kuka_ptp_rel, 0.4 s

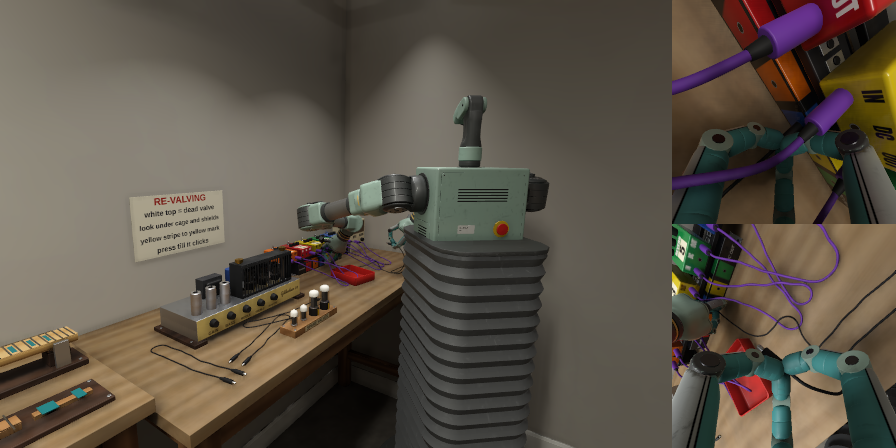R joints 96 14 -113 118 -152 60 60, 466 92 122, 41 48 -78, -51 -59 -63, 2, tips 0 -9 127, 9 2 132, -9 2 132. L joints 66 46 -83 95 72 -106 -44, 578 372 27, 36 43 -83, 53 63 56, 0, tips 0 5 130, 8 -5 136, -8 -5 136. Torso joints 421. Base. Camera -1002 526 482, 98 -12 -17, -12 -99 1

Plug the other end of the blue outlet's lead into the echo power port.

R: PTP_REL {A1 0.03, A2 0.10, A3 0.01, A4 0.27, A5 -0.21, A6 0.15, A7 0.12}
R: GRIP(0.0)
L: PTP_REL {A1 -0.34, A2 -0.57, A3 -0.46, A4 1.84, A5 0.49, A6 -2.05, A7 2.98}
L: GRIP(16.5)
SET_base({forward 0.3, left 0.3, turn_left 0.05})
